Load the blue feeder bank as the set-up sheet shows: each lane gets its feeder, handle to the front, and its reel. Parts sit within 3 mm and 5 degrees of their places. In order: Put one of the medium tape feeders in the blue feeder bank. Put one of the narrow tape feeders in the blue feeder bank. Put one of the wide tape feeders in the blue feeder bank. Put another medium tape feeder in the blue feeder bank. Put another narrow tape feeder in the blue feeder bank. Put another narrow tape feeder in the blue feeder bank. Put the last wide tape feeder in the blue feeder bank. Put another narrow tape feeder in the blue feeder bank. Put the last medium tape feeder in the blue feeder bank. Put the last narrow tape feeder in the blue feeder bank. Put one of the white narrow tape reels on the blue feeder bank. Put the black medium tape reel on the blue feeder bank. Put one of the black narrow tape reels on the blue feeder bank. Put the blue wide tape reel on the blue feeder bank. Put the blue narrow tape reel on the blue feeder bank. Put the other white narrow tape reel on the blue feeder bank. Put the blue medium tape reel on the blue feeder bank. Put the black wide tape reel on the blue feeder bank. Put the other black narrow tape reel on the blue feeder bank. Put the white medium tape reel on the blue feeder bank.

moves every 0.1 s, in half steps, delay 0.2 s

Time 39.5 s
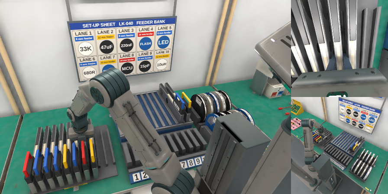C535 R430699419500600500596500529022e476579374

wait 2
R500462500e521482492
R500422500e537466480
R499386503e547458470
R500372500
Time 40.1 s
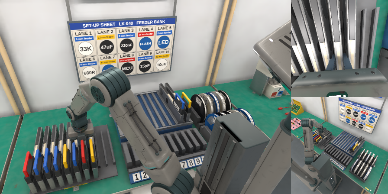C535 R430692419500600499596500528022e479576373

R498370501
R501374502
R506380504
R515386512
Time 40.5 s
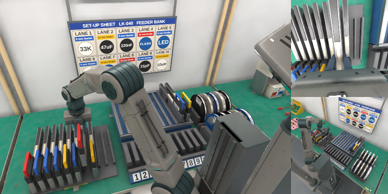C535 R430666419500600499596500528022e489569366

R543414531
R572448552
R590480565
R594496566
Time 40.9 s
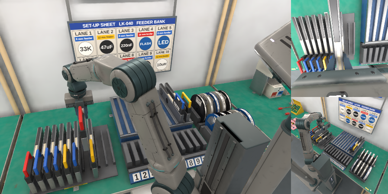C535 R437650423500600499596501529022e495565363

R594504566
R594506566
R594508566
R594506566
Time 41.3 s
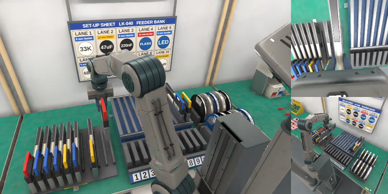C535 R459651439499600499596501529022e502564367

R594504566
R594504566
R594506564e519512540
R594506564e520514544
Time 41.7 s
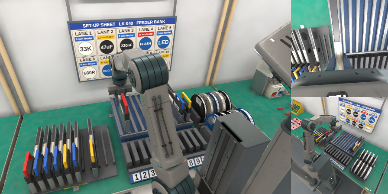C535 R479654453499600499596501529022e505566374

R594506564e519516546
R594504566e518520549
R594504566504502499500e520522548
R594506566e524524549
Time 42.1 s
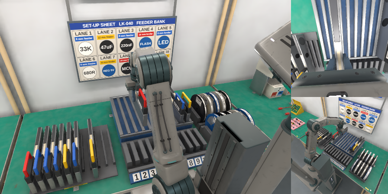C535 R499656467499600499596501529022e509570385

R592506564504500501500
R592506564504500501500
R592504564504502501500
R588504561504502501500
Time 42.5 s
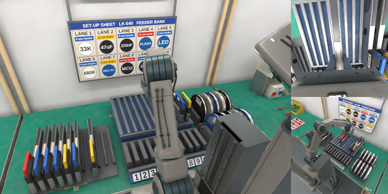C535 R519659481499600502596501529022e515576396

R577502553504500501500
R557500541504500501500
R529496521
hold
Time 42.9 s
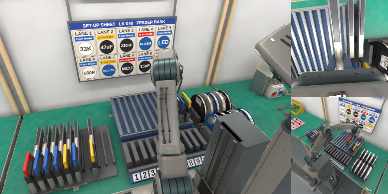C535 R536661493498600505596501529022e522583405

hold
R499490496
hold
hold
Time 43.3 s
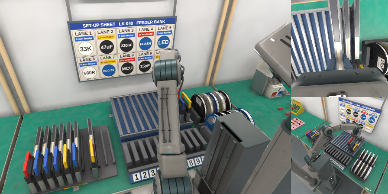C535 R537661494498600505596500529022e522583406

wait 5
R501492496
hold
hold
hold
R498520501
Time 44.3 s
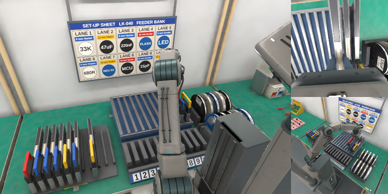C535 R537661493498600505596500529022e522583406

R496548499
R496564499
R499558498
R501550497
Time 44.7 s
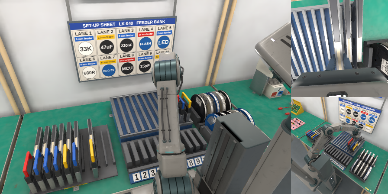C535 R536669494498600506596500529022e522585407

R501540496
R501520491497500499500
R503504486
R503498490497500499500
